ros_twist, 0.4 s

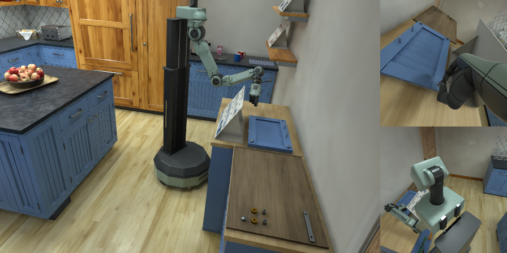R 641 100 119, 6 8 -99, 31 -95 -6, 6, tips 22 38 129, 24 71 131, 8 54 76, -13 52 67. Base. Camera 1454 -1657 912, -56 67 -48, 75 66 6

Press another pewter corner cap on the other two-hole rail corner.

twist: {linear: {x: 0.007, y: -0.078, z: -0.125}, angular: {x: 0.01, y: 0.02, z: -0.32}}
gripper: {position: 0.000}
thumb: {thumb_x: 0.000, thumb_y: 0.000, thumb_z: 0.000}
index: {index_x: 0.000, index_y: 0.000, index_z: 0.000}
middle: {middle_x: 0.000, middle_y: 0.000, middle_z: 0.000}
ring: {ring_x: 0.000, ring_y: 0.000, ring_z: 0.000}
cmd_vel: {linear: {x: 0.000, y: 0.000}, angular: {z: 0.000}}
